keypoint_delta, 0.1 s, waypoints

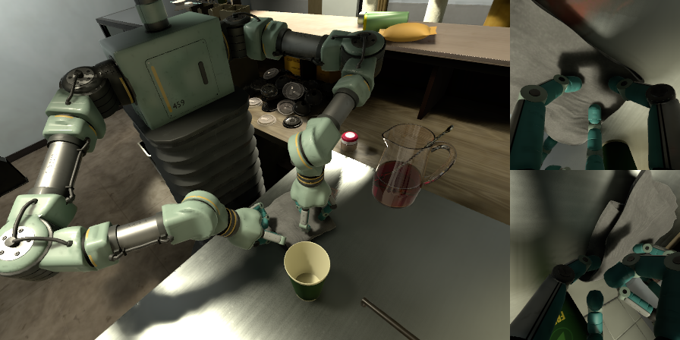R -41 573 369, 54 80 26, 71 -61 36, 10, tips 0 0 146, 17 10 109, -17 10 108. L 62 581 418, 0 100 0, 100 0 7, 39, tips 0 27 146, 23 -14 147, -24 -15 146. Camera 1519, -10 68 73, 99 15 0

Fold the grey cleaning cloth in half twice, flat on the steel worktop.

R501500501503497500497503497t500499500i500500500m500500500 L515500535503500512497500488t500501501i503500500m500500501
